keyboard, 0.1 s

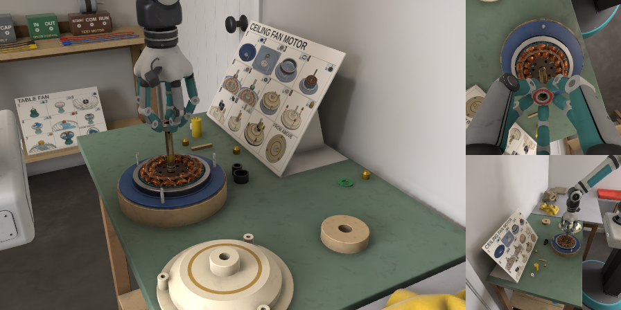R -131 339 802, -2 100 1, -56 -2 83, 30, tips 0 -23 147, 21 -7 147, 13 18 147, -14 20 146, -23 -7 146. Base. Camera 511, -1 46 89, 100 1 0

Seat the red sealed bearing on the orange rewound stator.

> f14 x15
